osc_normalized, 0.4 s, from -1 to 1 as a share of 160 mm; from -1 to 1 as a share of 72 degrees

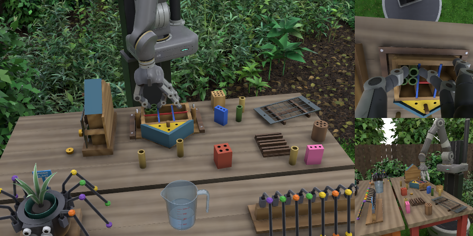R 340 -136 84, 1 7 -100, 34 94 7, 21, tips 0 -24 175, 30 99 175, 0 21 178, -30 99 175. Base. Camera 1534 -568 863, -76 34 -56, 43 90 -4

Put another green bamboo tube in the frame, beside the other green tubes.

[0.000, 0.000, 0.029, 0.000, 0.000, 0.000, 0.60, 0.000, -0.022, 0.001, 0.000, 0.054, -0.035, 0.000, 0.031, 0.002, 0.000, 0.054, -0.032, 0.000, 0.000, 0.000]
